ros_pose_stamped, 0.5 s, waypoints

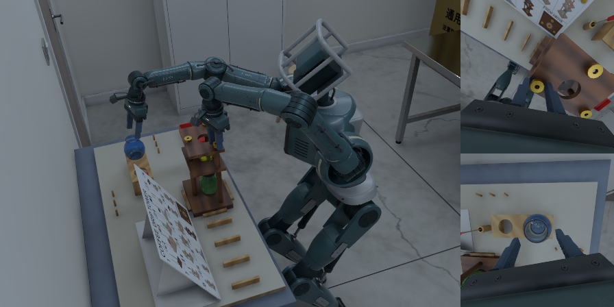R 665 -323 206, 25 6 -97, 24 -97 0, 72. L 420 8 309, 0 0 -100, 34 -94 0, 32. Base. Camera 717 1250 1252, -21 -76 -61, -95 30 -5
right_pose: {position: {x: 0.6646, y: -0.3234, z: 0.2064}, orientation: {x: -0.984, y: -0.118, z: -0.129, w: 0.017}}
right_gripper: {position: 0.0721}
left_pose: {position: {x: 0.4198, y: 0.0082, z: 0.3090}, orientation: {x: -0.985, y: -0.173, z: 0.002, w: 0.001}}
left_gripper: {position: 0.0319}
base: {forward: 0.0000, left: 0.0000, turn_left: 0.000}

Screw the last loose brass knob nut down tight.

right_pose: {position: {x: 0.6644, y: -0.3235, z: 0.2064}, orientation: {x: -0.984, y: -0.118, z: -0.129, w: 0.017}}
left_pose: {position: {x: 0.4191, y: 0.0080, z: 0.3089}, orientation: {x: -1.000, y: -0.022, z: 0.001, w: 0.001}}
left_gripper: {position: 0.0199}
base: {forward: 0.0001, left: 0.0001, turn_left: 0.000}
